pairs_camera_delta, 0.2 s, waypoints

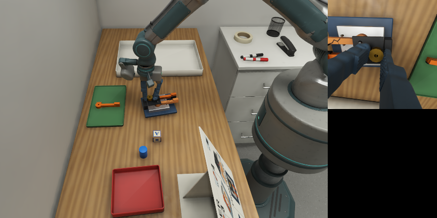R -71 -53 971, -3 69 73, -100 -4 0, 24. Base. Camera 736, 3 -69 -73

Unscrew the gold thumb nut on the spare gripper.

position x=+0 y=+2 z=+1 rotation rx=+0.0 ry=+0.0 rz=-0.1 grip=-9 | base forward=+0 left=+0 turn_left=+0.0
